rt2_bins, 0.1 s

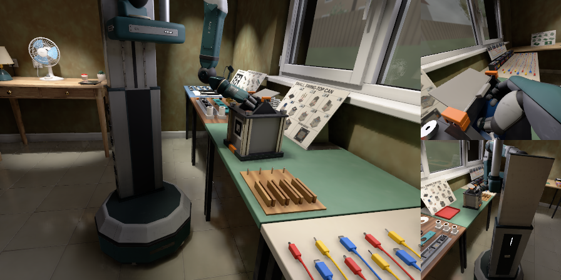R 482 339 894, 14 75 -64, 98 -19 0, 38, tips 15 19 124, 24 74 125, 7 70 125. Base. Camera 1138 -298 1095, -78 51 -36, 53 84 5

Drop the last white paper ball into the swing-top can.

0 128 128 128 128 128 128 140 128 128 128 128 128 128 128 129 128 128 128 128
